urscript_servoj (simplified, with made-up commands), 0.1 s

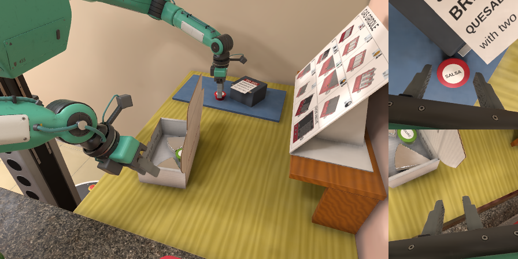R joints 94 63 -117 120 62 -37 -10, 563 -238 187, 44 36 -82, 90 -25 37, 30. L joints 54 54 -71 84 69 -75 34, 614 408 49, 4 0 -100, 9 -100 0, 68. Torso joints 812. Base. Camera 771 -601 617, -21 76 -61, 96 27 0
right: servoj([1.6423, 1.0920, -2.0406, 2.0863, 1.0760, -0.6448, -0.1735])
right: rq_move(185)
left: servoj([0.9362, 0.9416, -1.2324, 1.4609, 1.2071, -1.3055, 0.5858])
left: rq_move(97)
set_torso([0.812])
set_base([0.000, 0.000, 0.0000])

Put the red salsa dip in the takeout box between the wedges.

left: servoj([0.9213, 0.9301, -1.2349, 1.4412, 1.1973, -1.2861, 0.5804])
set_base([0.000, 0.000, 0.0004])
